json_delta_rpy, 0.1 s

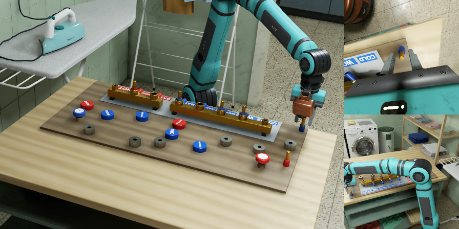R 412 584 57, 0 0 -100, -12 99 0, 37. Base. Camera 2171 1005 1004, -77 -42 -48, -50 86 6

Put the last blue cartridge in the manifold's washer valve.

{"arm": {"position": {"x": 0.0, "y": -0.3, "z": -0.5}, "grip": 0.00}}
